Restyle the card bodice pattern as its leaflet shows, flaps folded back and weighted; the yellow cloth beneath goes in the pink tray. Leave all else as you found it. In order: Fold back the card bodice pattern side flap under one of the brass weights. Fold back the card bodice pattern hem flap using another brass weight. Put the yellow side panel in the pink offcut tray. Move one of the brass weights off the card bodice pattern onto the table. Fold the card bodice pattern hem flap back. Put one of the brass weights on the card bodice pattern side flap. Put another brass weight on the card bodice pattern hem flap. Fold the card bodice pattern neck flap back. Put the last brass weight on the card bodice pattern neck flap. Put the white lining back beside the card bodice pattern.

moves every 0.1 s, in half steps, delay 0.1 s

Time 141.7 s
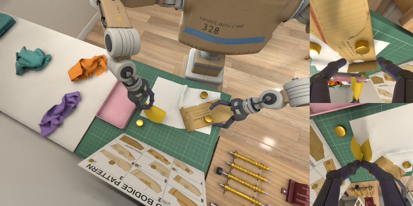C569 R481643304523596482566498575000t500492648i500506648e457571373 L557669296438579498504500400062t500540646i500461646e653610309

R407478555506534506500
R409488559506532506500
R409496559504532507500
R410510556504534507500
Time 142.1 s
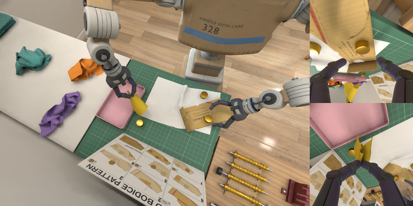C569 R459639317515597480584498555000t500492648i500506648e448570387 L557669296439579498504500400062t500540646i500461646e653610309

R417524549503530505500
R439544527503518505500
R457562505502508503500t500524487i500469481
R477570487t500522488i500471483
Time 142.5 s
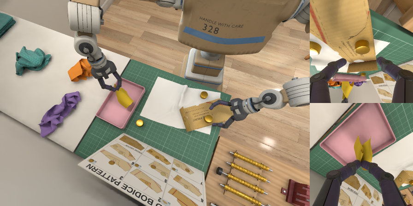C569 R444644324509598480592500540000t500492648i500506648e444573392 L557669296439579498504500400062t500540646i500461646e653610309

R489568481t500520490i500475486
R492564477t500522489i500472484
R492558474t500524487i500469481e503540464
R491554472t500526486i500467479e505544461
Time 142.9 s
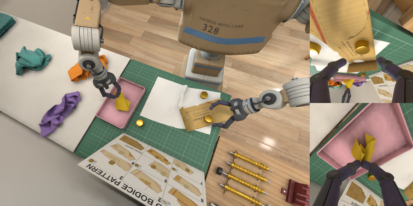C569 R440661320508598481592500539000t500492648i500506648e443583385 L557669296439579498504500400062t500540646i500461646e653610309

R492548474t500527485i500465478
R492542474
R492540474
R492538474e517536460
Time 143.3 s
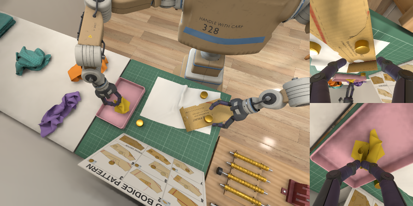C569 R438670314508598481592500539000t500492648i500506648e444588380 L557669296439579498504500400062t500540646i500461646e653610309

R493532478
R497518488t500524487i500469481
R501504497t500518491i500477488
Rt500515493i500481491 L502496503
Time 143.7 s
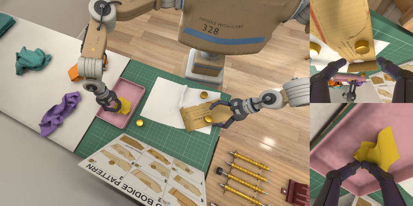C569 R436678310508598481592500539000t500492648i500506648e447593374 L557669296439579498504500400062t500540646i500461646e653610309

hold
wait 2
R504494502
hold
hold
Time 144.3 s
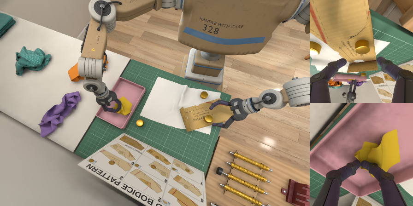C569 R436677310508598481592500539000t500491648i500506648e447593374 L557669296439579498504500400062t500540646i500461646e653610309

R504496502
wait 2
R497500507
R490506514
R487508516
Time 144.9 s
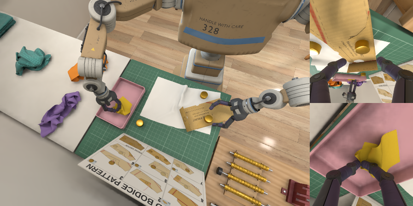C569 R435678310508598481592500539000t500491648i500506648e446593375 L557669296439579498504500400062t500540646i500461646e653610309

R488506515
R493506512t500518491i500477488
Rt500520490i500474486
R499506506t500522489i500472484
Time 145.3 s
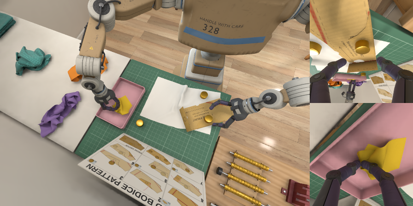C569 R433678312508598480592500539000t500492648i500506648e445594376 L557669296439579498504500400062t500540646i500461646e653610309

Rt500524487i500469481
Ri500468481
Rt500515491i500479487
Rt500496496i500502496
Rt500483498i500518499
Rt500481499i500521500
Rt500481501i500523501
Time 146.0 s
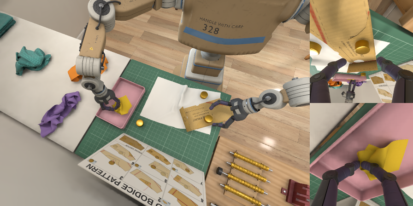C569 R433679312508598480592500539011t500484645i500512645e445594376 L557669296439579498504500400062t500540646i500461646e653610309

Rt500487501i500519501
Rt500492500i500515501
hold
Rt500498500
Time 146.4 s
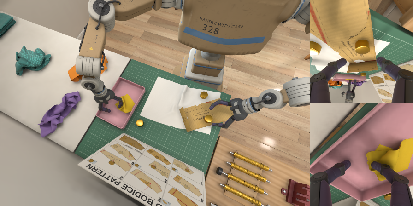C569 R433679312508598480592500539046t500468645i500530645e445594376 L557669296439579498504500400062t500540646i500461646e653610309

Rt500504501i500504502
Rt500506501i500502502
R504498502t500506500i500501502
R504486502t500505500i500500502
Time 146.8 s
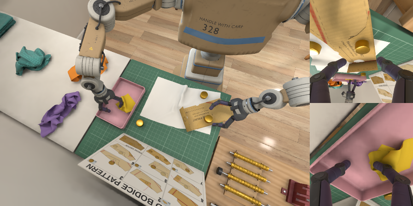C569 R433679312508598480592500539045t500471646i500532646e445594376 L557669296439579498504500400062t500540646i500461646e653610309

R504468502i500499502
R504450502t500501500i500496501
R504440502500502500500i500494499
R504428502499502498500t500499500
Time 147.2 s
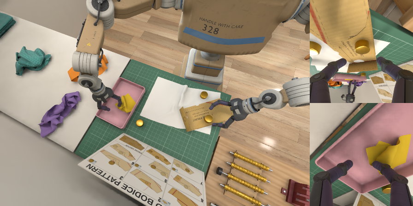C569 R433670312508598480592500539039t500474646i500529648e446590377 L557669296439579498504500400062t500540646i500461646e653610309

R507422503497502499500
R524422500497504499500
R551432497497504499500
R579458493497504499500
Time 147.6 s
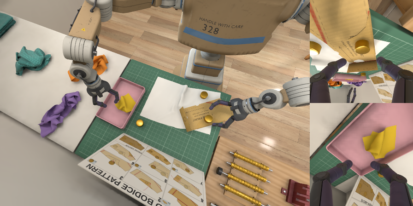C569 R436657312508597478593500537037t500473646i500527647e446584379 L557669296439579498504500400062t500540646i500461646e653610309

R601482490
R613496489498504497500
R615498488496504498500e510498483
R613500489495504496500e516496477
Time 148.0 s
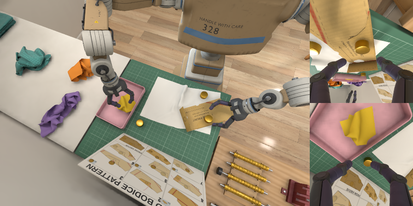C569 R459654309507597475594501533037t500473646i500527647e447582379 L557669296439579498504500400062t500540646i500461646e653610309

R618500489495502496500
R613500489498504497500
R612498487496504498500
R613500489496504498500
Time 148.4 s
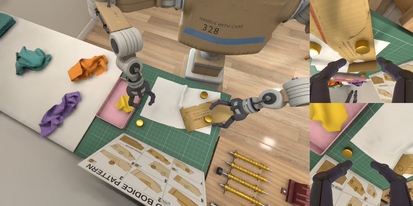C569 R480654306508596473595501531037t500473646i500527647e450581375 L557669296439579498504500400062t500540646i500461646e653610309

R611500490496502498500
R612502487495502496500e556494448
R613508485495504496500
R606520479496504498500
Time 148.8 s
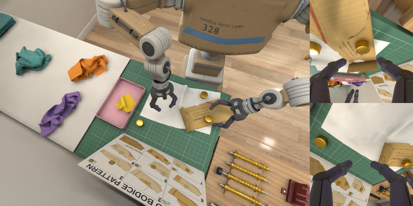C569 R503655303508595470596501529037t500473646i500527647e460580365 L557669296439579498504500400062t500540646i500461646e653610309

R594532475496504498500
R575536476
R553530482496502498500
R525516490
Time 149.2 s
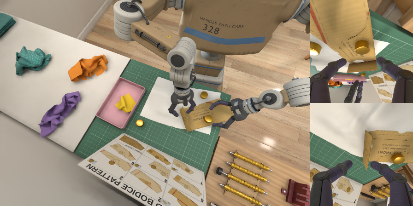C569 R522662297508594468597500526037t500473646i500527647e475584353 L557669296439579498504500400062t500540646i500461646e653610309

hold
R499498503
hold
hold
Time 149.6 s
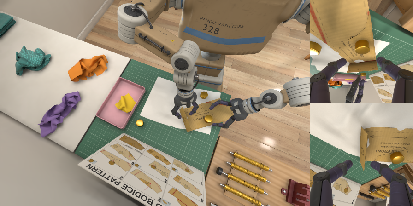C569 R523663297509594467597500526037t500473646i500527647e476585352 L557669296439579498504500400062t500540646i500461646e653609309

hold
hold
R497498502
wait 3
R501518504t500505500i500495500 L493520500t500495500i500505501
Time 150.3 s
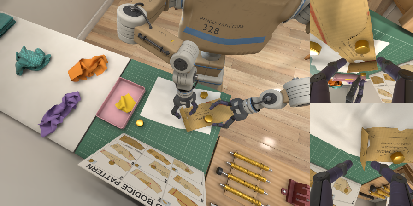C569 R523663297509594467597500526037t500473646i500527647e476585352 L557669296439579498504500400062t500540646i500461646e653610309

R502538506 L484540498
R503546505t500505500i500495500 L486544497t500495499i500505500
R503540505t500505500i500495500 L494536499t500495500i500505500
R501524504t500505500i500495500 L498518501t500495500i500505500
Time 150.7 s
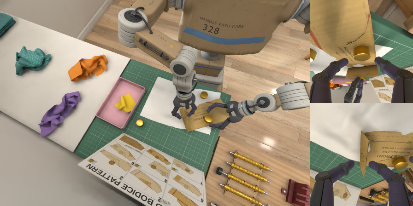C569 R523671297509594467597500526027t500479646i500522647e476590351 L554676295439579498504501400052t500535646i500466647e650614309

Rt500505500i500495500 Lt500495500i500505500
Rt500505500i500495500 Lt500495500i500505500
Rt500505500i500495500 Lt500495500i500505500
Rt500505500i500495500 L501498502t500495500i500505500
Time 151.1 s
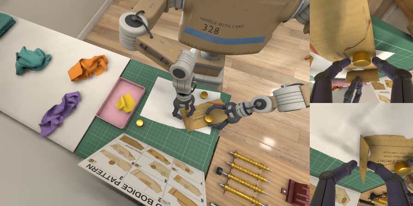C569 R523673298509594467597500526016t500484646i500517647e476591351 L554678295439579498504500400042t500529646i500471647e650615309

Rt500505500i500495500 Lt500495500i500505500
Rt500505500i500495500 Lt500499500i500505500
Rt500505500i500495500 Lt500496499i500507498
Rt500505500i500495500 Lt500487495i500519493
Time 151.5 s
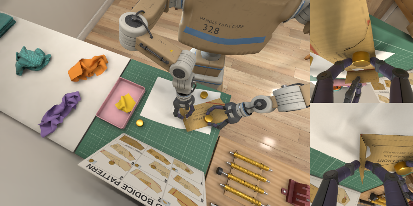C569 R523673297509594467597500526004t500490646i500511647e476591351 L554678295438579498504500400034t500525646i500475647e650615309

R501498502i500494500 Lt500479492i500529488
Rt500504498i500493497 Lt500478491i500531486
Rt500511494i500482490 Lt500478492
Rt500519488i500472482
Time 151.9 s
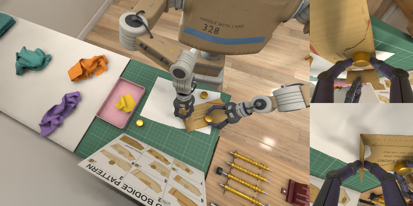C569 R523673297509594467597500526000t500493647i500508648e476591351 L554678295439579498504500400029t500523645i500477646e650615310

Rt500520488i500471482
Rt500520488i500471482 Li500530487
R499494503t500519489 L501492502
R499490503 L499490503
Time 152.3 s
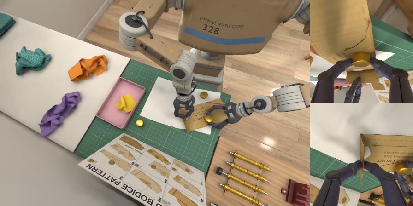C569 R523673297509594467597500526000t500495645i500507646e476591351 L554678295439579498504500400028t500523645i500478646e650615309

R501486502 L499486503
R501484502 L499486503
R501482502e507486500 L501486502
R499482503 L501486502
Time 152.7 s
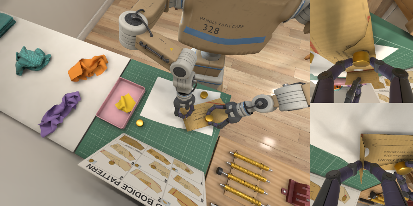C569 R523671297509594467597500526000t500495645i500507646e476589351 L554676295439579498504500400028t500523645i500478646e650614309

R501484504 L501488502
R499486503 L499490503
hold
hold
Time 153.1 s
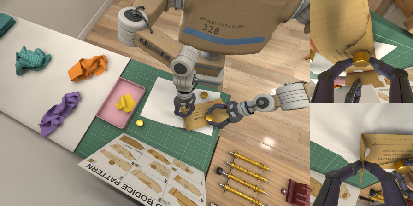C569 R523668297509594467597500526000t500495645i500507646e476587351 L554675295439579498504500400028t500523645i500478646e650613309

R499496503
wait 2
R494496499500502500500 L496496498
R489494495 L490496492
R483494492500504500500 L482496488
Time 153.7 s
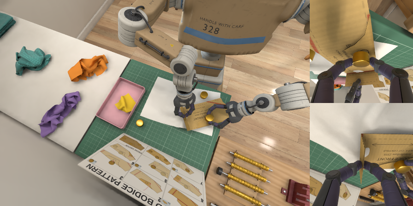C569 R522668297509594467597500525000t500495645i500507646e476587352 L554675295438579498504500400028t500523645i500478646e649613309

R482494491500504500500 L481496486
R482494491500504500500 L481494486
R481492489500504500500 L480494485497500499500
R482492491498504501500 L481494486
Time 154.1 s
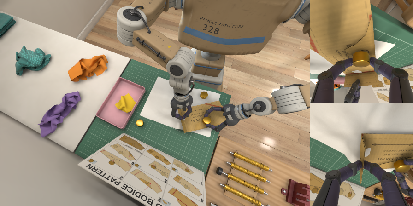C569 R519668295508594467597500523000t500495645i500507646e475587352 L550674292439579498504501400028t500523645i500478646e645613309

R486494493 L486496490
L492496496
R498496501500502500500
hold
